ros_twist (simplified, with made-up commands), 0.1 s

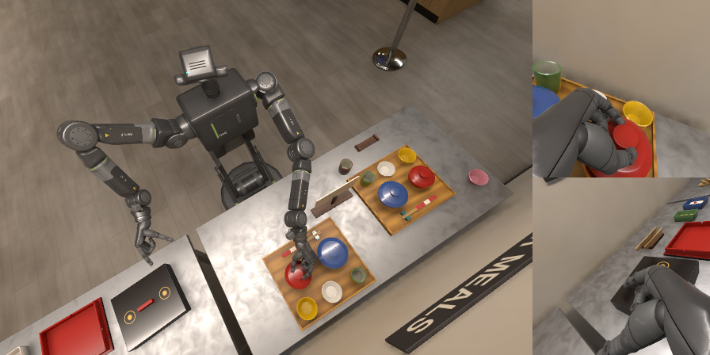R 384 -495 249, 79 34 -50, 39 -92 -1, 67, tips 15 -9 124, 15 102 125, 6 44 74, -10 40 66, -22 40 59. L 726 -71 125, 39 -71 -58, -88 -48 -1, 21, tips 15 -21 124, 15 -70 126, 6 -45 62, -10 -43 56, -22 -41 51. Base. Camera 764 -127 1215, -40 13 -91, 51 86 -10

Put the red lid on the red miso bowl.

right_twist: {linear: {x: 0.000, y: 0.000, z: 0.000}, angular: {x: 0.00, y: 0.00, z: 0.00}}
right_gripper: {position: 0.067}
right_thumb: {thumb_x: 0.000, thumb_y: 0.000, thumb_z: 0.000}
right_index: {index_x: 0.000, index_y: 0.000, index_z: 0.000}
right_middle: {middle_x: 0.000, middle_y: 0.000, middle_z: 0.000}
right_ring: {ring_x: 0.000, ring_y: 0.000, ring_z: 0.000}
right_little: {little_x: 0.000, little_y: 0.000, little_z: 0.000}
left_twist: {linear: {x: 0.001, y: 0.003, z: 0.000}, angular: {x: 0.00, y: 0.00, z: 0.00}}
left_gripper: {position: 0.006}
left_thumb: {thumb_x: 0.000, thumb_y: 0.000, thumb_z: 0.000}
left_index: {index_x: 0.000, index_y: 0.000, index_z: 0.000}
left_middle: {middle_x: 0.000, middle_y: 0.000, middle_z: 0.000}
left_ring: {ring_x: 0.000, ring_y: 0.000, ring_z: 0.000}
left_little: {little_x: 0.000, little_y: 0.000, little_z: 0.000}
cmd_vel: {linear: {x: 0.000, y: 0.000}, angular: {z: 0.00}}
